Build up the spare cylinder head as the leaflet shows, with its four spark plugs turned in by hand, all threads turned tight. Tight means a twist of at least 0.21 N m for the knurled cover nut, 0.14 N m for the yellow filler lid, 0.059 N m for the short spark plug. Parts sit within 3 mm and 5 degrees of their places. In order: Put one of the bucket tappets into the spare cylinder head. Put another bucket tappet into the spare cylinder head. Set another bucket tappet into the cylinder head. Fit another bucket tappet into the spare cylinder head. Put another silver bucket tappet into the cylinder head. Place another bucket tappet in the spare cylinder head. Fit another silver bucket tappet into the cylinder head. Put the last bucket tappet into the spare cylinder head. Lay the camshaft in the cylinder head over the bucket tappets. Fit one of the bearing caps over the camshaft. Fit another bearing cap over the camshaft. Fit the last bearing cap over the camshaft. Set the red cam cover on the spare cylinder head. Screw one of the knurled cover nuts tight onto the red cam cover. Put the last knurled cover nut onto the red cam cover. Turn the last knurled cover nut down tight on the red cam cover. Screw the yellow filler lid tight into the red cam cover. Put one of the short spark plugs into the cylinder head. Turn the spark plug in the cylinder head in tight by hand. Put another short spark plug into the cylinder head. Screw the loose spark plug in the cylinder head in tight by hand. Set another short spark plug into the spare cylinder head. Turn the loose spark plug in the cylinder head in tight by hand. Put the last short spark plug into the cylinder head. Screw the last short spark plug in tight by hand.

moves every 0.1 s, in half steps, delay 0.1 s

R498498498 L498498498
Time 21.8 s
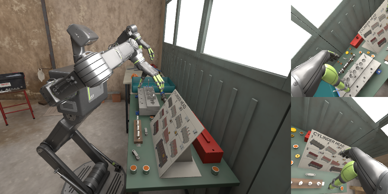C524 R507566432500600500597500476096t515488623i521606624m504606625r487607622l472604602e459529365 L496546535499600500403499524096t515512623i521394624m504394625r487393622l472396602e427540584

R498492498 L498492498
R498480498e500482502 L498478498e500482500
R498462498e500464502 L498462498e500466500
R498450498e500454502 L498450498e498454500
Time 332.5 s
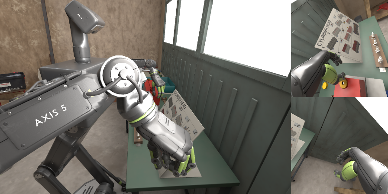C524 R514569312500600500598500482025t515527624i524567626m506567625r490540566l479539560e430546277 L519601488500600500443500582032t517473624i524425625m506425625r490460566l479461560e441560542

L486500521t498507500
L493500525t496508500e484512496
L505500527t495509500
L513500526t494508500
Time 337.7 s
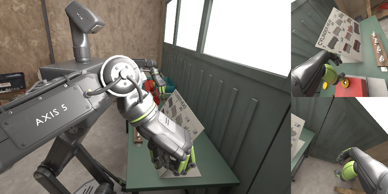C524 R514569313500600500598500482025t515527624i524567626m506567625r490540566l479539560e430546277 L521601489500600500443500582032t514473623i524425625m506425625r490460566l479461560e442559543

L474500513t502509501e472516495
L483500522t500509501e476512495
L493498525t498507501e486506496
L505498525t497505500
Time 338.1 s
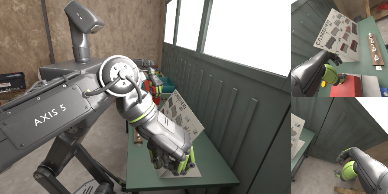C524 R514568313500600500598500482025t515527624i524567626m506567625r490540566l479539560e430546277 L516601491500600500443500582040t520481624i524425625m506425625r490460566l479461560e437562542

L512500519t496501500
L521498512t496498500
L524498505t496496500
L525498495
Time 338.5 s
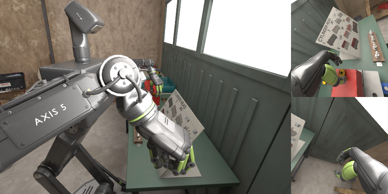C524 R514568313500600500598500482025t515527624i524567626m506567625r490540566l479539560e430546277 L518602495499600500443500582046t518486625i524425625m506425625r490460566l479461560e437562542

L524498485t496492499
L517498478t498490499
L507498471t501488499
L495498469t504489499
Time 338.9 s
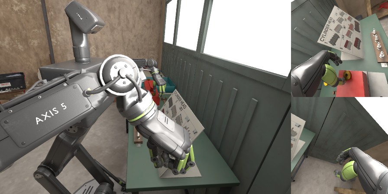C524 R514568313500600500598500482025t515527624i524567626m506567625r490540566l479539560e430546277 L522602494500600500442500582047t511488625i524425625m506425625r490460566l479461560e442560543

L483498472t506491499
L474498481t507495500
L471500493t508499500
L472500503t507503501
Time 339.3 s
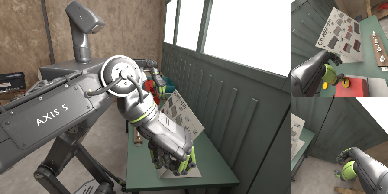C524 R514569313500600500598500482025t515527624i524567626m506567625r490540566l479539560e430546277 L521601489500600500443500582033t511473623i524425625m506425625r490460566l479461560e442559543

L474500513t505506501
L484500520t502507501e476514495
L491500525t499510502
L503500525t497508501
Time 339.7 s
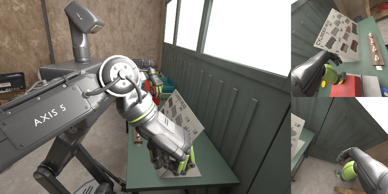C524 R514568313500600500598500482025t515527624i524567626m506567625r490540566l479539560e430546277 L516601490500600500443500582034t520475623i524425625m506425625r490460566l479461560e437562542

L514500522t495507501
L522500517t494505500
L529500509t493502500
L530498497t492499500
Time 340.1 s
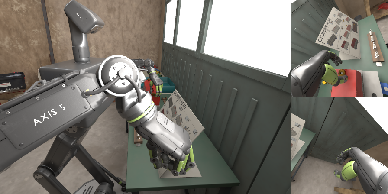C524 R514568313500600500598500482025t515527624i524567626m506567625r490540566l479539560e430546277 L517602495500600500442500582045t520485625i524425625m506425625r490460566l479461560e437562542

L526498485t493495500
L517498476t496493500
L507498471t500491499
L495498469t503492499
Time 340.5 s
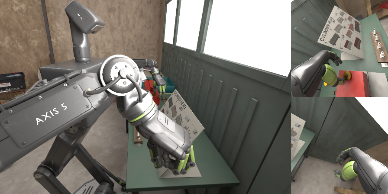C524 R514568313500600500598500482025t515527624i524567626m506567625r490540566l479539560e430546277 L523602493500600500442500582046t510486625i524425625m506425625r490460566l479461560e442560543

L483498472t505492499
L474498479t507494500
L467500490t508498501
L467500504t508502501e472516495
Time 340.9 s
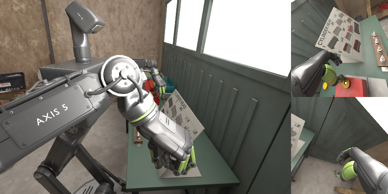C524 R515569313500600500598500482025t515527624i524567626m506567625r490540566l479539560e430546277 L521602488500600500443500582035t509475623i524425625m506425625r490460566l479461560e443559543

L472500515t507506501
L481500524t505508501
L491500529t502510502
L503500527t499507501
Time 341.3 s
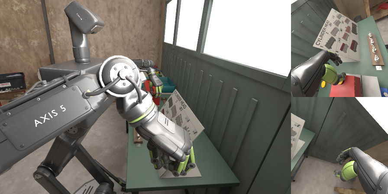C524 R514568312500600500598500482025t515527624i524567626m506567625r490540566l479539560e430547277 L515602490500600500443500582036t519476624i524425625m506425625r490460566l479461560e436562542

L513500524t497506501
L523498515t496503500
L528498505t496501500
L527500493t496498500
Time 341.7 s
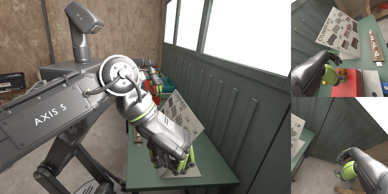C524 R514568313500600500598500482025t515527624i524567626m506567625r490540566l479539560e430546277 L518602496500600500442500582044t518485625i524425625m506425625r490460566l479461560e437562542

L524498485t496495500
L517498476t497492499
L508498469t499490499
L496498467t503489499
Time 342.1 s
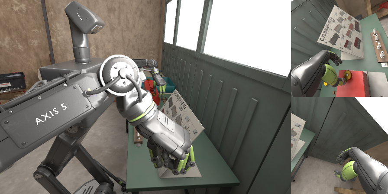C524 R514568313500600500598500482025t515527624i524567626m506567625r490540566l479539560e430546277 L523602494500600500442500582048t511489625i524425625m506425625r490460566l479461560e443559543

L483498470t506490499
L472498479t508492500e482514498
L463498490t509496500e470516497
L461498508t507502501e458516495
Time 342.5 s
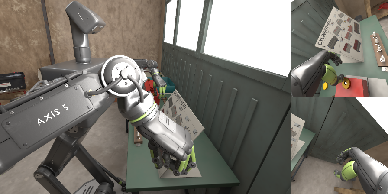C524 R515569313500600500598500482025t515527624i524567626m506567625r490540566l479539560e430546277 L521602488500600500443500582034t511474623i524425625m506425625r490460566l479461560e443560543

L461500524t504504501
L481502544t502507501
L502502553t498505501
L508500535
